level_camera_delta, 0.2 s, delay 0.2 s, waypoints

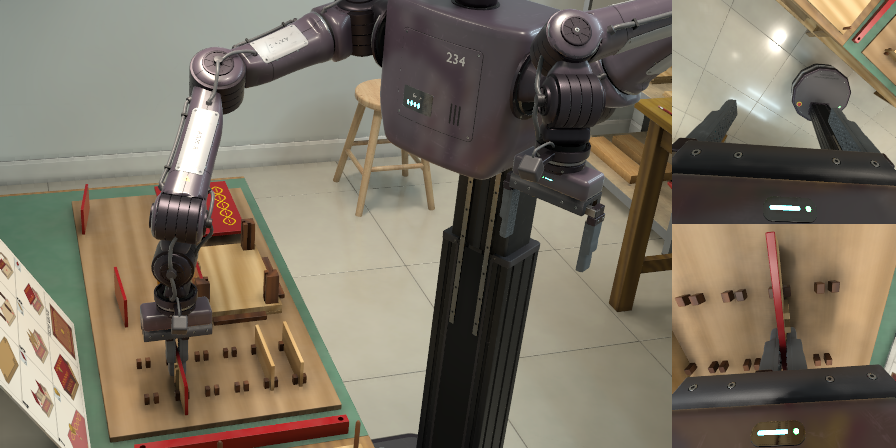R -202 1061 1397, 0 100 0, -96 0 -29, 5. L 323 679 1202, 0 100 0, -74 0 68, 110. Base. Camera 1103, 3 48 87, 100 -6 0

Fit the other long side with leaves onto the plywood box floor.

R505441512500500501495 L500500499500500500500 B500500500
